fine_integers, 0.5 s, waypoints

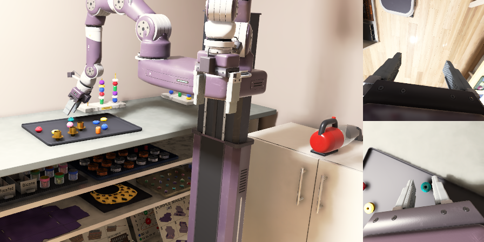R 166 -617 59, 26 -46 -85, -87 -49 0, 39. L 324 364 309, 0 0 -100, 0 100 0, 94. Base. Camera 1077 1025 534, -67 -69 -26, -72 69 5
16600,-61737,5890,23958,-14013,6931,3863,32397,36408,30875,-1,-31405,4,9400,0,0,0

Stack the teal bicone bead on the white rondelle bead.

16505,-61798,2505,23959,-14021,6940,3863,32359,36403,30887,-1,-31397,30,9400,10,7,6
